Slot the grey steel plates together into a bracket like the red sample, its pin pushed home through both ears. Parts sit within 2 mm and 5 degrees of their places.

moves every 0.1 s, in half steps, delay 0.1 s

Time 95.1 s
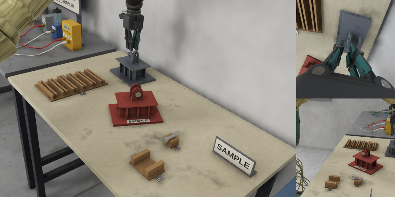C531 R499629586500600501588499547019e464512487

R532496395498534501540
R531500396498534501531
R531502396498534501500
R531502393500534500500
R531502393499534498500
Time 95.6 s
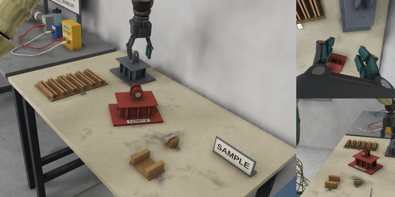C531 R508629557500600501598500517070e467498471

R531502393497534500500
R531502396498534501500
R532502395498532501500
R532502395498532501500
R531502396497534500500
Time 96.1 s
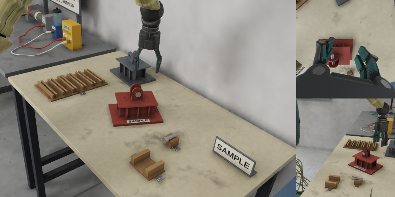C531 R517630529500600501599500486070e468489457

R531502396499534498500
R531502396499534498500
R531502393498534501500
R532504395498534501500
R531504396497532500500
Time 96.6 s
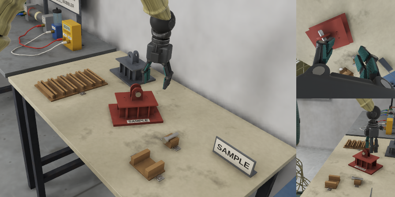C531 R525631500500600501589501455070e470483444

R529504397499532498500
R529508397499534498500
R530522399497532500500
R530536404498530501500
R525554422500524500500
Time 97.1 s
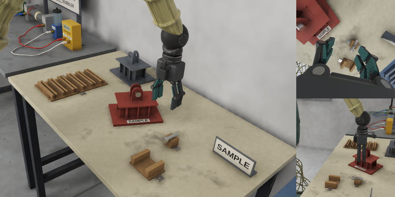C531 R534638471500600501570501429070e474482434

R518564443499518498500
R510562466497512500500
R504552485499506498500
R500536493
R499522498
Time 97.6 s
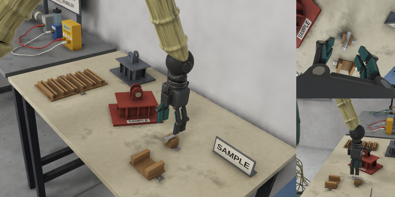C531 R536651464500600500565500424070e483489435

R498510501500500500500
R498502501
hold
hold
hold
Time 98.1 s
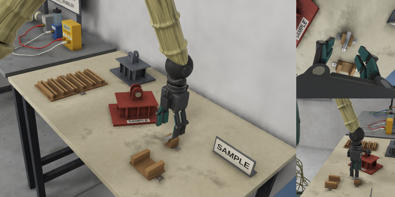C531 R536652464500600500565500424070e484490435

hold
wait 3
R491502494500500500468
R483508487
R479512481
R475514479500502500500
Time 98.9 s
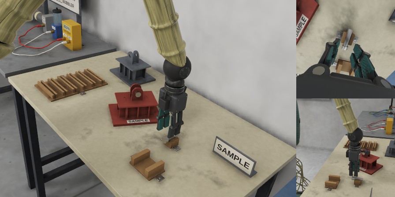C531 R533654461500600500565500424038e484490435

R476520480
R479526481
R489532488
R495534496
R497528500
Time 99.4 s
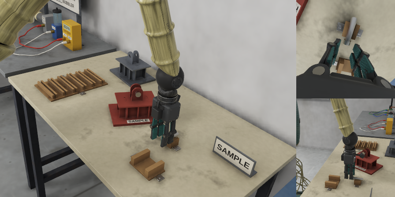C531 R529662458500600500564500423038e487493436

R497516500
R498506501
hold
hold
R500500500500500500462
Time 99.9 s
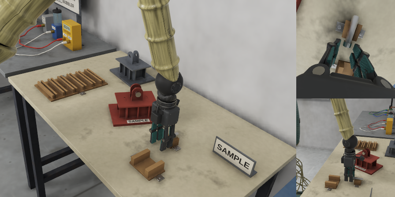C531 R529664458500600500564500423038e489495436

R499498498
hold
hold
hold
hold
R498484501
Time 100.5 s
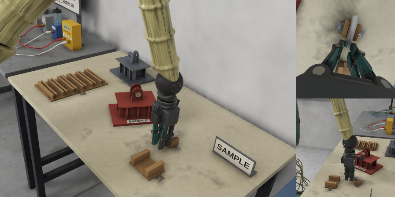C531 R529664458500600500564500423020e489495436

R498464501
R498434504
R494410509
R489398523
R482398540
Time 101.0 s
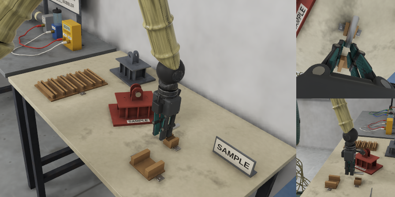C531 R529649459500600501564500423020e477483432

R473414562498502501500
R466434579
R461458593500502500500
R458476599
R455490602
